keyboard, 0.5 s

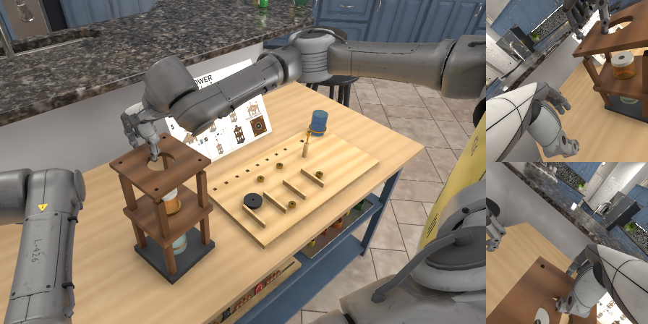R -217 507 626, 0 100 -1, -76 1 65, 28, tips 13 19 134, 17 78 135, 7 49 68, -11 47 60. L -347 574 450, 0 100 0, 28 0 -96, 60, tips 12 -13 134, 26 -89 135, 7 -89 135, -11 -44 71. Base. Camera 836, 2 65 76, 100 -2 0

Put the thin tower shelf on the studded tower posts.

R> f7 w1 x15 thumb 0 0 -1
